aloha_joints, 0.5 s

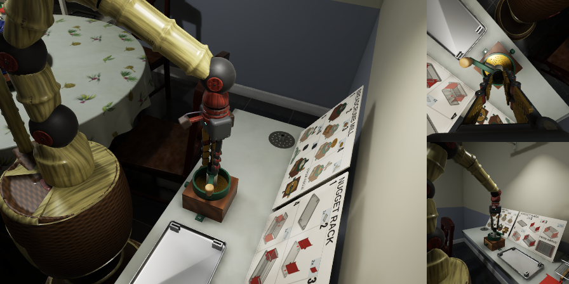R joints 54 -5 25 104 0 56 -34, 300 -376 1027, 0 0 -100, 35 94 0, 25. Torso joints 147. Base. Camera -180 -825 1682, 55 51 -66, 71 -70 5
[0.949, -0.093, 0.428, 1.818, -0.001, 0.983, -0.587, 0.19, 0.147, 0.000, 0.000, 0.000]

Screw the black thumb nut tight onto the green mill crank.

[0.952, -0.090, 0.428, 1.813, 0.005, 0.985, 0.502, 0.13, 0.147, 0.000, 0.000, 0.000]
